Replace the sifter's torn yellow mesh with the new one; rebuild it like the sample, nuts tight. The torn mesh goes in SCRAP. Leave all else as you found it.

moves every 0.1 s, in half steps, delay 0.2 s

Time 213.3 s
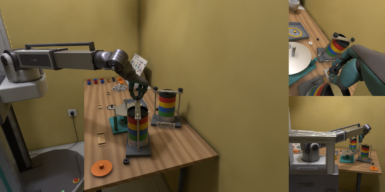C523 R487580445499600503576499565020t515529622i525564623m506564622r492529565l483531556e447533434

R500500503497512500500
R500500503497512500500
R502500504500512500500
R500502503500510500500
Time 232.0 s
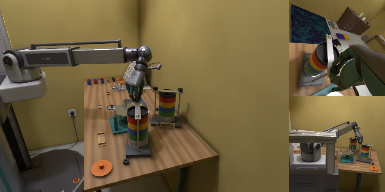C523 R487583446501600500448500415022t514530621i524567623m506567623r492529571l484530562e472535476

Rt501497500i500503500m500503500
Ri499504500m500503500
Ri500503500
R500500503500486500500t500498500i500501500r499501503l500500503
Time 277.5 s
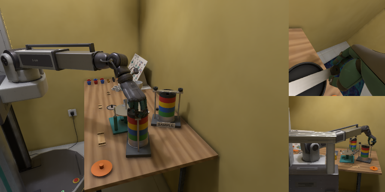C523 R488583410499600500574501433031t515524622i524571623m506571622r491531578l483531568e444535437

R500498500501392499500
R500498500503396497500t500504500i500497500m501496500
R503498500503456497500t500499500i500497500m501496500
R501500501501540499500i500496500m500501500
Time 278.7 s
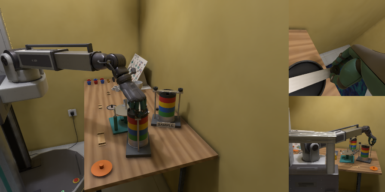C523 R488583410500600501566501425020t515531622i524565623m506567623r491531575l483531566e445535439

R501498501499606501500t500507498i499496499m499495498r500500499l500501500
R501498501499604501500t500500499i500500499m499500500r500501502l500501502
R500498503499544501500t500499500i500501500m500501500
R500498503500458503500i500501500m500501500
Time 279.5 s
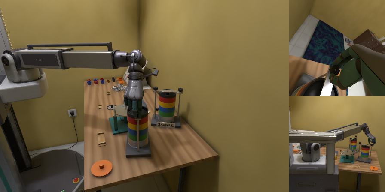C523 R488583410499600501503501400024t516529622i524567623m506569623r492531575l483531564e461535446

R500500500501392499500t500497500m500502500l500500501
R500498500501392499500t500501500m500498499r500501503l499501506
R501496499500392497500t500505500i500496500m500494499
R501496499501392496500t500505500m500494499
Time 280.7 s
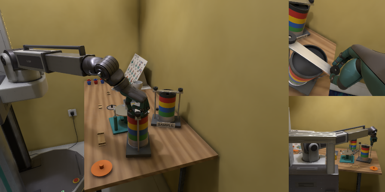C523 R488584410499600501600501494021t515530621i524566623m506567622r492531576l482532568e440535421

R503496503497606500500t503515495i498492499m499491497r500499496l501499496
R503498503496608499500r500499496l501499496
R503496503497608500500r500499496l500499496
R504496501499608501500t502514495i499492498m500492497l500500498
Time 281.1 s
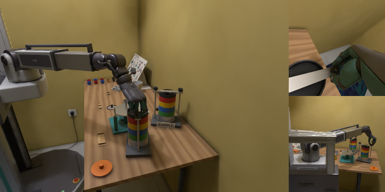C523 R488584410499600502566502425020t515531621i524566622m506567622r492530572l484531563e445535439

R504498501497608503500t501506498i500496499m500496499r500500499l500500501
R503498503497606503500t499500500i500501500m500501500r500501502
R501496501499576501500l500500502
R501496501499532501500t500499500i500501500m500501500
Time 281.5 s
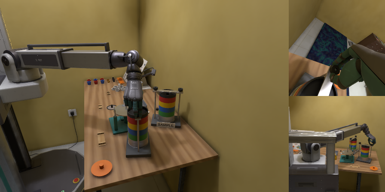C523 R488584410500600501492501400021t515531621i524566623m506567622r492529569l484530559e463535446

R500498503i500501500m500501500
Rt501498500i500502500m500502500
Rt500497500i500503500m500503500
Rt500498500m500502500
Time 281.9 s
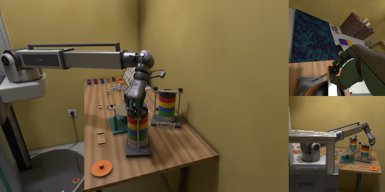C523 R488583410500600500459500409025t515529622i524568623m506569623r492530571l483530561e473535445

R501500501500490500500t500497500r500500503l500501504
R500500503501450501500m500499500r499501503l500501505
R499500501501410501500t500498500r499501503
R499498501500392500500r499501503l500500504
R500498503501388499500t500499500l500500504
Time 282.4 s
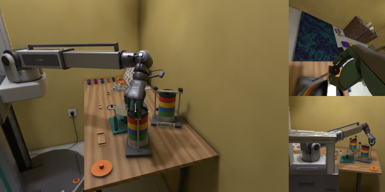C523 R489583410499600501474500404030t515526622i524571623m506571623r492530573l483531564e469535446

R499498501500388497500m500501500r500500502l500500503
R499498501500388497500r500500502l500501502
R500498500501388499500r500500501
R501498499501388499500t500502500i500497500m500498500l499502503
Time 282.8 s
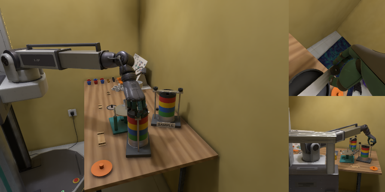C523 R488583410498600501552501415031t515525622i524571623m506571623r491531577l483531568e449535442

R501500499503388497500t500505500i500495500m500495500
R500500500503388497500i500494500
R503498500503388497500t500504500i500495500m500495500
R503498500503408497500t500501500m500496500
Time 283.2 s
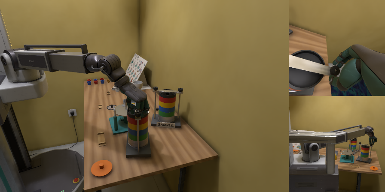C523 R488584410498600500598502481028t515526622i524568623m506569623r491531578l482532570e440535425

R503498500501490499500t500506498i499497499m500498499r500500498l501500499
R500500503500570500500t501513496i499494499m500496498r500499496l501499496
R499500504500604500500t501516495i499493498m500495497l502499496
R502498504500610500500t502516495i498492498m500493497r500499496l502499496
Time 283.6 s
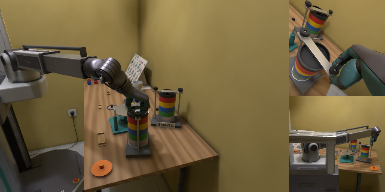C523 R488583409500600500595501531022t515528622i524565623m506565623r491531578l482532570e443535412

R502498504499612499500t503515495i498491498m500492497r500499496l502500496
R503498505497612500500r500499496l501500496
R503498505497612500500r500499496l501499496
R504498504497612500500i498490497r500499496l501499496
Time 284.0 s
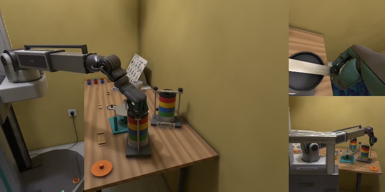C523 R488584410499600501589501454020t514531621i524565623m506565622r491530574l483531565e440535431

R503498503497612500500t504514495r500499496l501500496
R503498503497612503500t503510497i499493499m500494498r500500498l500500498
R503496503497612503500t501503499i500498500m500498499r500500501l500500501
R504496504499602501500t499500500i500501500m500501500r500501502
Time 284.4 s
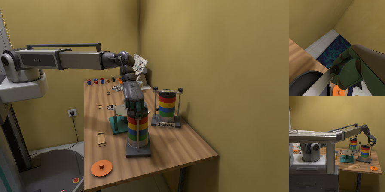C523 R488584410501600501526501403020t514531621i524565623m506565622r492529570l484530560e454535445

R503498503499562501500t499499500m500501500l500500502
R502498504i500501500m500501500l500500502
Rt501499500i500501500
Rt501497500i500503500m500503500
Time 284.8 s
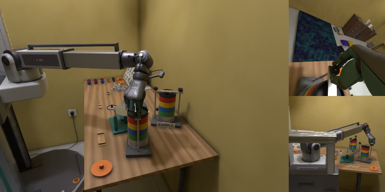C523 R488584410501600500460500408023t514529622i524567623m506568623r492530571l484530560e472535445

Rt500496500i499504499m500503499
R501498501500496500500t500497500i499504499
R501498501501460501500m500501500r500500501l500500502
R499500501501416501500t501499500i500501499r500501503l500500504
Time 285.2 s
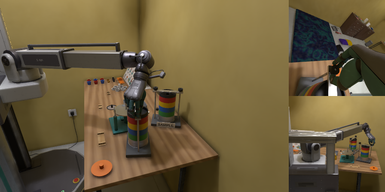C523 R488583410500600500459500409028t514527622i524570624m506570623r492530572l483530562e473535445

R497500503500394500500l500500504
R497498503500388500500t501499500i500499500r500501503l500500504
R500498500501388499500r500501503
R500500500500388497500l500501503
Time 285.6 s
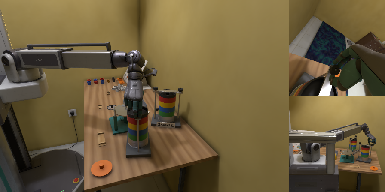C523 R488584410499600501509501400031t515525621i524572623m506571623r492531574l483530564e460535446

R500498500500388497500r500500502
R500498500501388499500l499502504
R501498499503388497500t500504500i500497500m500496500
R501500499503388497500i500493500m500492500
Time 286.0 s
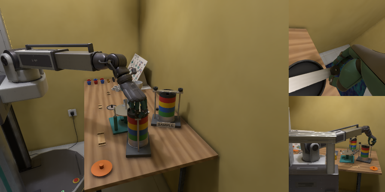C523 R488584410498600500580502440031t515525621i523571623m506571623r492532577l483531568e443535435

R503500500503388497500i500491500m500496501
R503498500504394498500t500503500i500496500m500496500
R501498501503430500500t500499500i500497500m500499500
R501498501501472499500t500509498i499496499m500495498r500500498l500500499
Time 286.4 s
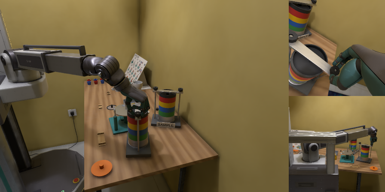C523 R488584410499600499598501518023t515528622i524565623m506566623r492531578l482532570e441535416

Rt500519493i499491497m500491496r500499496l501499497
Rt501527489i498488496m500487494l502499496
R501500501500502500500r500499496l502499496
R501500501500522500500i498487497m499487495r500499496l502500496
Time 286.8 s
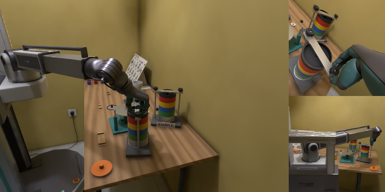C523 R488583410500600500588500547021t517528622i523564623m506564623r492531577l482532569e445535408

R501500501500546500500r500499496l501499496
R501500501499558501500r500499496l501499496
R501500501499560501500r500499496l501499496
R501500501500560500500r500499496
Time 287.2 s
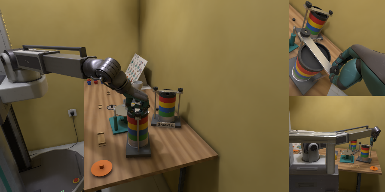C523 R488583410500600501595500532019t516530621i524564623m506564623r492530573l484531564e443535411

R501500501499560499500r500499496l500500498
R501500501497560500500r500499496l500501498
R500500503499560501500
R500500503500560500500r500500496l500501499
